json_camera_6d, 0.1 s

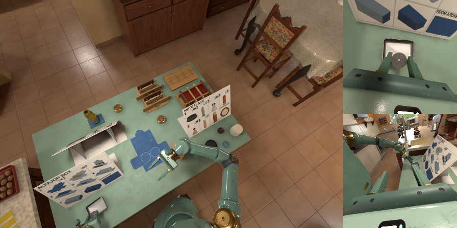R -87 314 883, -72 69 -7, -67 -68 29, 66. L -488 629 1029, -24 -12 96, 89 -41 17, 41. Base. Camera 1303, 2 -40 -92
{"right": {"position": [-0.087, 0.314, 0.883], "rotation": [-0.155, -0.255, -0.954, -0.671, -0.682, 0.291], "gripper": 0.066}, "left": {"position": [-0.488, 0.629, 1.029], "rotation": [-0.377, -0.902, -0.211, 0.894, -0.414, 0.172], "gripper": 0.041}, "base": [0.000, 0.000, 0.000]}

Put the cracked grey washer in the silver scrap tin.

{"right": {"position": [-0.087, 0.314, 0.883], "rotation": [-0.154, -0.255, -0.955, -0.672, -0.681, 0.291], "gripper": 0.066}, "left": {"position": [-0.503, 0.618, 1.067], "rotation": [-0.375, -0.902, -0.215, 0.893, -0.414, 0.177], "gripper": 0.035}, "base": [0.000, 0.000, 0.000]}
